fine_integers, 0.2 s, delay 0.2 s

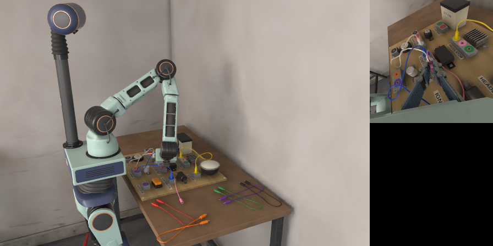R 334 81 74, 18 77 -61, 96 -27 -6, 11. Base. Camera -218 -1410 873, 39 85 -35, 91 -42 -1
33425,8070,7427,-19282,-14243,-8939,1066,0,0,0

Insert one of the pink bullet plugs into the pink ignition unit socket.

33443,8086,6014,-19284,-14244,-8951,0,-1,13,0
